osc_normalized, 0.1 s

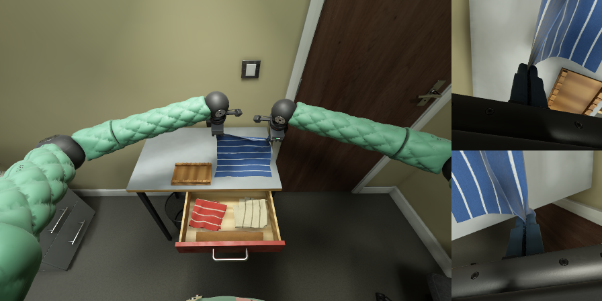R 773 -207 937, 34 1 -94, 94 0 34, 2. L 781 31 961, 34 0 -94, -94 0 -34, 2. Base. Head 0 46. Camera 146 -2 1516, 69 0 -72, 0 -100 0

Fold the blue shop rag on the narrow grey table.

[0.048, 0.004, -0.052, 0.003, -0.027, -0.013, 1.00, 0.053, 0.001, -0.055, 0.002, -0.012, 0.002, 1.00, 0.000, 0.000, 0.000, 0.000, 0.000]
